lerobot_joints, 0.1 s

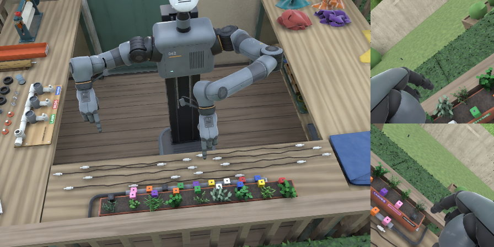R joints -5 73 42 129 80 -97 26, 436 -421 393, 0 0 -100, 100 0 0, 71, tips 17 -13 122, 29 105 124, 6 44 75, -13 40 67. L joints 98 48 -71 85 -107 80 -120, 608 -2 354, 0 0 -100, -100 0 0, 71, tips 17 13 122, 29 -105 124, 6 -44 75, -13 -40 67. Torso joints 734. Base. Camera 1295 -157 1412, -60 7 -80, 15 99 -3
{"right_j1.pos": -4.7, "right_j2.pos": 72.6, "right_j3.pos": 41.9, "right_j4.pos": 129.3, "right_j5.pos": 80.2, "right_j6.pos": -97.1, "right_j7.pos": 26.0, "right_grip.pos": 74, "right_thumb_x.pos": 16.8, "right_thumb_y.pos": -12.9, "right_thumb_z.pos": 121.8, "right_index_x.pos": 29.0, "right_index_y.pos": 104.9, "right_index_z.pos": 123.5, "right_middle_x.pos": 5.6, "right_middle_y.pos": 44.2, "right_middle_z.pos": 75.3, "right_ring_x.pos": -13.1, "right_ring_y.pos": 39.9, "right_ring_z.pos": 66.6, "left_j1.pos": 97.6, "left_j2.pos": 47.5, "left_j3.pos": -70.5, "left_j4.pos": 84.9, "left_j5.pos": -107.4, "left_j6.pos": 79.8, "left_j7.pos": -120.2, "left_grip.pos": 74, "left_thumb_x.pos": 16.8, "left_thumb_y.pos": 13.0, "left_thumb_z.pos": 121.8, "left_index_x.pos": 29.0, "left_index_y.pos": -104.9, "left_index_z.pos": 123.5, "left_middle_x.pos": 5.6, "left_middle_y.pos": -43.5, "left_middle_z.pos": 75.2, "left_ring_x.pos": -13.1, "left_ring_y.pos": -40.0, "left_ring_z.pos": 66.9, "t1.pos": 733.8, "forward.pos": 0.0, "left.pos": 0.0, "turn_left.pos": 0.0}

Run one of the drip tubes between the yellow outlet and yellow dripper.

{"right_j1.pos": -4.8, "right_j2.pos": 72.4, "right_j3.pos": 42.0, "right_j4.pos": 129.3, "right_j5.pos": 80.1, "right_j6.pos": -97.1, "right_j7.pos": 25.9, "right_grip.pos": 74, "right_thumb_x.pos": 16.8, "right_thumb_y.pos": -12.7, "right_thumb_z.pos": 121.9, "right_index_x.pos": 29.1, "right_index_y.pos": 105.0, "right_index_z.pos": 123.5, "right_middle_x.pos": 5.6, "right_middle_y.pos": 44.2, "right_middle_z.pos": 75.1, "right_ring_x.pos": -13.0, "right_ring_y.pos": 39.9, "right_ring_z.pos": 66.5, "left_j1.pos": 97.7, "left_j2.pos": 47.3, "left_j3.pos": -70.6, "left_j4.pos": 84.8, "left_j5.pos": -107.4, "left_j6.pos": 79.9, "left_j7.pos": -120.1, "left_grip.pos": 73, "left_thumb_x.pos": 16.8, "left_thumb_y.pos": 12.6, "left_thumb_z.pos": 122.0, "left_index_x.pos": 29.1, "left_index_y.pos": -105.0, "left_index_z.pos": 123.5, "left_middle_x.pos": 5.6, "left_middle_y.pos": -43.2, "left_middle_z.pos": 75.8, "left_ring_x.pos": -13.1, "left_ring_y.pos": -40.0, "left_ring_z.pos": 66.8, "t1.pos": 733.8, "forward.pos": 0.0, "left.pos": 0.0, "turn_left.pos": 3.5}
